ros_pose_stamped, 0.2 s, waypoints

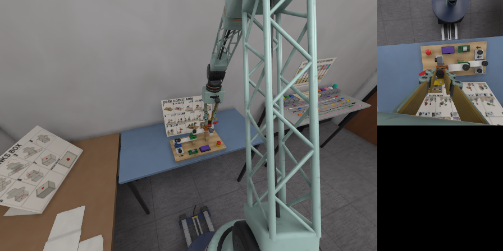R 719 -187 222, 0 0 -100, 21 98 0, 26. Base. Camera 60 184 826, 71 -23 -66, -31 -95 0
pose: {position: {x: 0.7194, y: -0.1874, z: 0.2216}, orientation: {x: 0.107, y: 0.994, z: -0.001, w: 0.001}}
gripper: {position: 0.0264}
base: {forward: 0.0000, left: 0.0000, turn_left: 0.000}

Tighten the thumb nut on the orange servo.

pose: {position: {x: 0.7193, y: -0.1872, z: 0.2217}, orientation: {x: 0.278, y: 0.961, z: 0.001, w: 0.001}}
gripper: {position: 0.0000}
base: {forward: 0.0000, left: -0.0001, turn_left: 0.000}
